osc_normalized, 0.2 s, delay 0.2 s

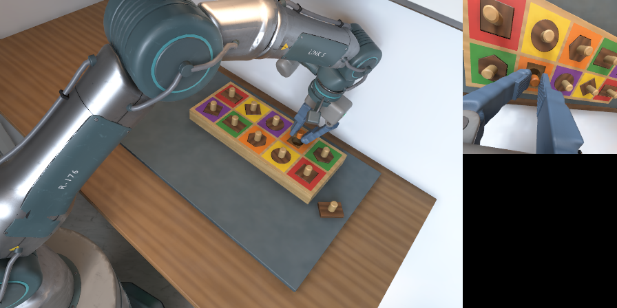R 605 -281 72, 3 19 -98, 21 96 19, 17. Base. Camera 17 -361 659, 58 24 -78, 48 -88 9

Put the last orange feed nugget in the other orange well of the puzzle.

[0.000, 0.000, 0.000, 0.000, 0.000, 0.000, 0.62, 0.000, 0.000, 0.000]
